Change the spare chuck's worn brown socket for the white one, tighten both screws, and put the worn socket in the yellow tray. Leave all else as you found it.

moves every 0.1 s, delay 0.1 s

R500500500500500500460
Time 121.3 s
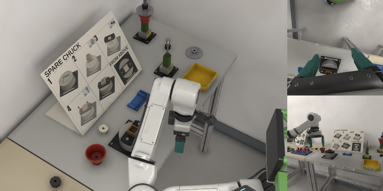C550 R527784441500600500482500402094e496760373

R498500502500499500460
R494500505500498500460e499492499
R486500511500497500460e498481499
R477500517500495500460e497472498
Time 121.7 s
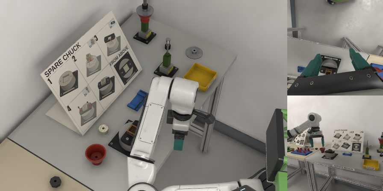C550 R525784443500600500484500401078e496759373

R469502524500492500460e497466500
R462503530500490500460
R458506534500489500460
R457509535501489500466
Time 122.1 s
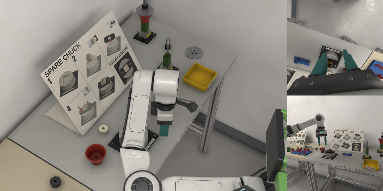C550 R511785454501600499496499400042e495748375

R457511534501489501500
R457514533501489501500
R462515530500490501500
R468514525500491501500
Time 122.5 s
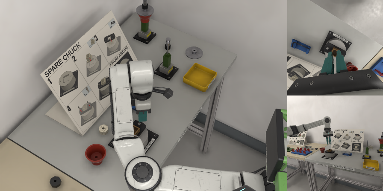C550 R493790468501600500512500401013e496749387

R477511519501494501500
R486508512501496501500
R493504507
R498501503500499500500
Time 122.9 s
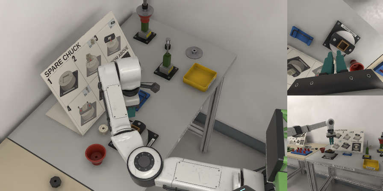C550 R485795476500600500521500402013e497750395

R500500501
hold
hold
R501500503501498501500
R503501507502496503500
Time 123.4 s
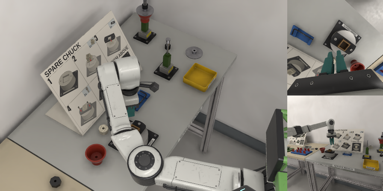C550 R484795476500600500521500402013e497750396

R506504515504491505500
R509507525506484508500
R511508534509479511500e502478512
R513509539512476512500e503476516
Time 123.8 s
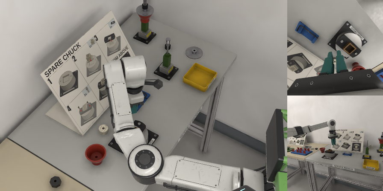C550 R487797483493600505534507406013e498751398

R514509541515474512500e505492519
R515512543517474511500e507506523
R514514539517476510500
R512522534516479508500
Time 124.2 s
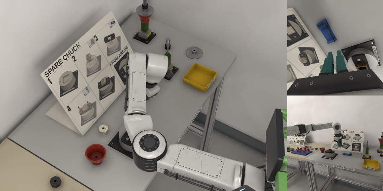C550 R493801500472594518562533429013e501746407

R509528526512485506500
R506533515507492504500e507519512
R502530506504496502500e504516505
R501521502e502509502
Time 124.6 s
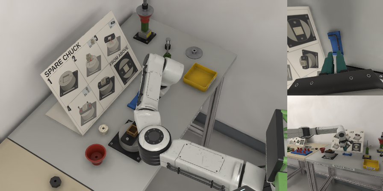C550 R497813511459587526572549451013e505753415

R501511500e501506501
R500503500
hold
hold
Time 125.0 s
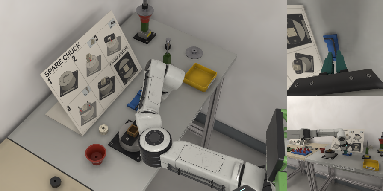C550 R497819512458586527573550453013e505756415

R500501500
R498505500
R495509502
R494510503
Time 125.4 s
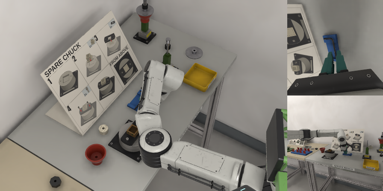C550 R496820512458587527573550453013e505757415

R495510503
R496509502
R496507502
R498504501500501500500
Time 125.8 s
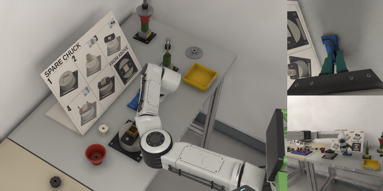C550 R494824513458587527573550453013e506760416

hold
hold
R500500500500500500488
hold
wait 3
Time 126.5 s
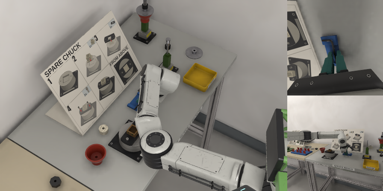C550 R494825513458587527572550453013e506761416

R499500500
hold
hold
hold
R500494500
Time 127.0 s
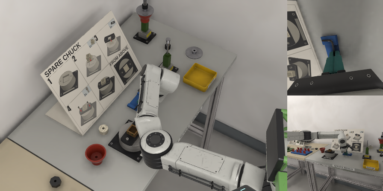C550 R494825513458587527572550453004e506761416

R500487500e498490499
R500475500e497484499
R500465498499501501500e496480497
R495457490494508505500e494473493
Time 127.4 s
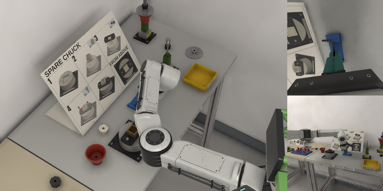C550 R494818513458586527572550452004e506757416

R488456481488518510500e491465486
R483466473481527515500e491466483
R481478468476532519500e493467482
R481484468472534520500e496466484
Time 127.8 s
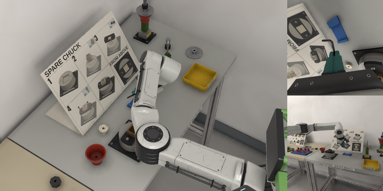C550 R488802504450584524544548424004e502744411

R483485470470534519500
R487484474469533518500
R490486476468532517500e504468495
R493488478466531517500e506469498
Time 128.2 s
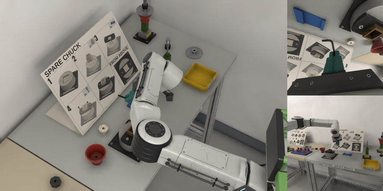C550 R481796492437576517489513402004e501731404

R495490480465530516500e508472502
R498494481464529515500e509476506
R501497481463528515500e507484506
R503501480461527514500e503495505
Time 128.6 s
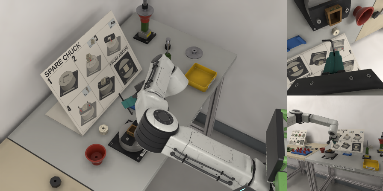C550 R479792483426566511451458423004e504718404

R503505480461525513500e501502504
R504508479462523512500e503500507
R505510479464520511500e501505506
R504512485474514508500e499509506
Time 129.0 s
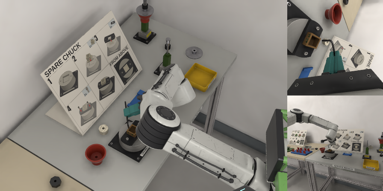C550 R481795475417555506445419479004e505717406

R502516490484507505500
R501516495493503502500
R501513498
R501507500500500500500
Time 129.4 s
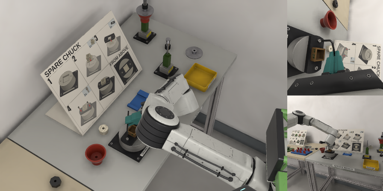C550 R481801471414550503450413502004e505721409

R500502501
hold
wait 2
R499500500
R499501500
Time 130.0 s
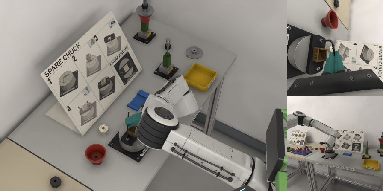C550 R481802471413550503450413502004e505722409

hold
R500501499
R500501499
R499502500500497500500
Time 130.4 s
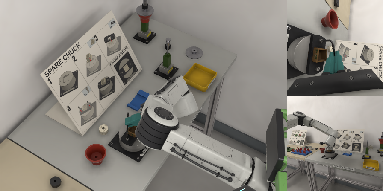C550 R481803471413550503450413502004e505723409

R499502500500496500500
R502501500500502500500
R504501500500508500500
R502501500500505500500
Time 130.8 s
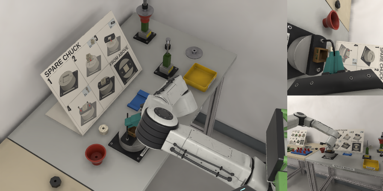C550 R481804471413550502450413501004e505724410

R499501500500498500500
R499501500500496500500
R500500500
hold
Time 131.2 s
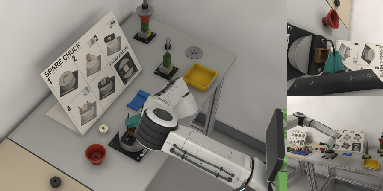C550 R481804471413550504450413502004e504724409

hold
R500500500500500500511
hold
hold
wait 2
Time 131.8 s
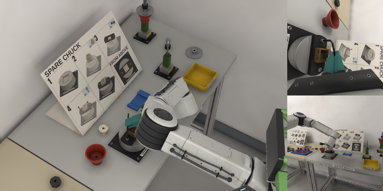C550 R481804471413550504450413502009e504724409

hold
hold
hold
R507496500500500499500
R513493499500500497500e503492501
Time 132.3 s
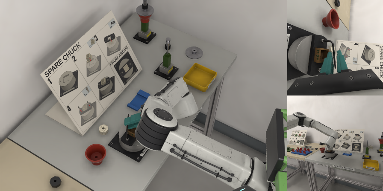C550 R481804471413550504450413502015e504724409

R512495499500500489500e499490490
R508499499499500480500e494493478
R505502499499499475500e491498472
R505503500500500473485e490503469
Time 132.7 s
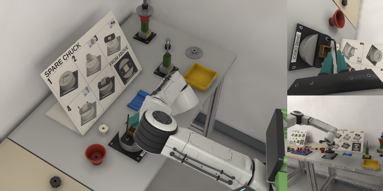C550 R486803470425566503434425503015e503721405

R504503500500500472500e490509471
R504502500500500472500e491513475
R504502500500500472500
R504501500500500473500
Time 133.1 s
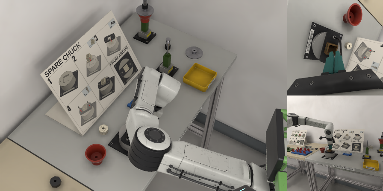C550 R488804471457590501410457503001e499724394

R505501500500501473500
R505502500500501474500
R502507500500500481500
R498511501499500490500e499515504
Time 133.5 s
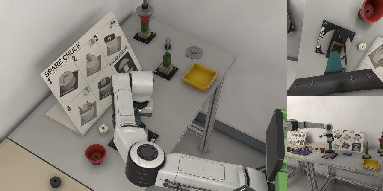C550 R490805470494600501400494504000e496734388

R492508504e501505507
R484503506500500499500
R471501502500501500500
R461500495500502500500
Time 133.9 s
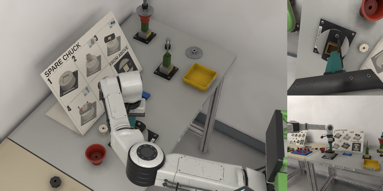C550 R485807472500600500400500505000e497739391

R459501476500502500500e498502484
R467502458500502501500e496498465
R489501447500502501500e496495450
R515501448500503500500e499493444
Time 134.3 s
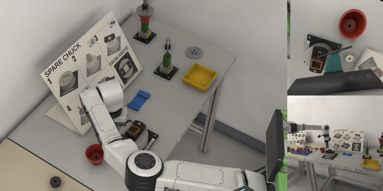C550 R469808460500600500400500508000e496740385

R538499463500503500500e502491453
R552499484500503500500e502494475
R554498512e500496505
R544498535500502499500e498499531
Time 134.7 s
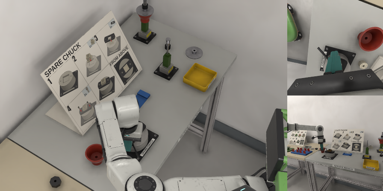C550 R486808448499600500401499512000e495737367

R520498551500503499500e499501550
R494498554500503500500
R469499543500503500500
R452500524500503500500
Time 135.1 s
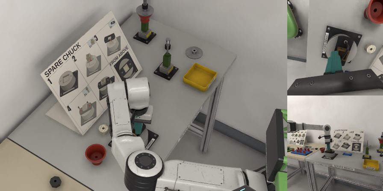C550 R491807468500600500401500516000e496737384

R447501496500502500500e501505505
R453501472500502501500e498500482
R472501452501502501500e496497457
R497501445501503500500
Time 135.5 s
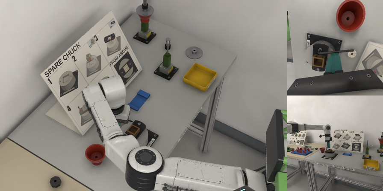C550 R470808464500600500402500519000e496740388

R525500452500503500500
R546499470500502500500
R554499497499502500500e501493489
R551498521499503500500e499493517
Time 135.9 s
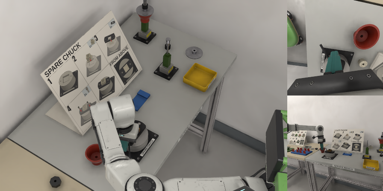C550 R482808447500600500403500523000e495738367

R534498543500503500500e498498541
R511499553500502499500e500503552
R483499551500502499500e502507552
R461499538500503500500e504507541
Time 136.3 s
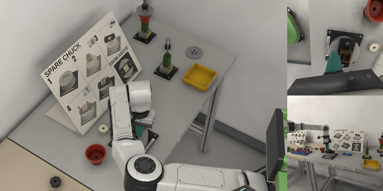C550 R493808465500600500404500527000e495737380

R448500512500503500500
R447501486500503500500
R460501461501502501500
R482501448501502501500e496496450
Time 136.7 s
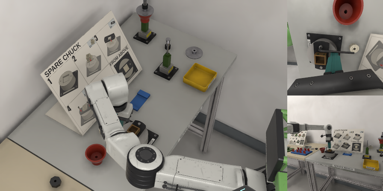C550 R472808467501600499405501530000e496741390

R510501447500503501500e498493445
R530500456500503500500e502491448
R525500475e502495470
R510500491
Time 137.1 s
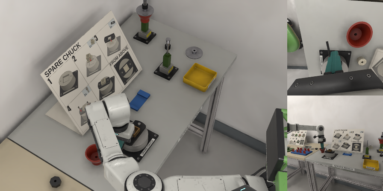C550 R477808447500600500406499534000e495738369

R502499500
hold
R505500501
R525499506500501500500
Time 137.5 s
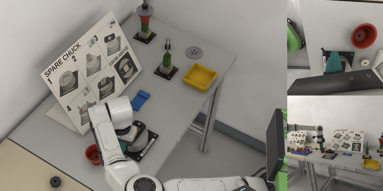C550 R478808446500600500406500534000e495738366

R545498515500502500500
R542498533500503500500e499495529
R525498548500503500500e499497547
R498498553500502500500e501503553
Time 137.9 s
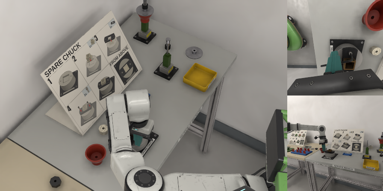C550 R493808456500600500407500537000e495737371

R473498547500502500500e503507549
R454500527500503500500e503509532
R445500503500503500500e501508513
R451502474500502500500e498505484
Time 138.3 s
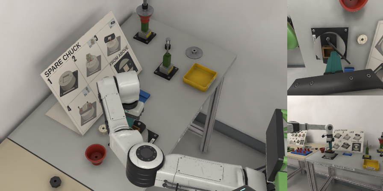C550 R481807471500600499409501540000e496739391

R467502454501502501500e495500463
R493502445501502501500e496498446
R519500449500503501500e500493442
R541500466e502492458
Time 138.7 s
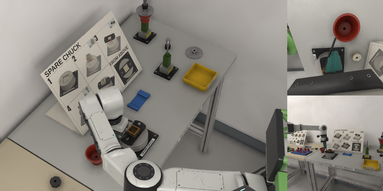C550 R472808453500600500410500543000e495740378

R553499488e502493480
R551498517e500494509
R539498539e498499536
R515498553e499504552
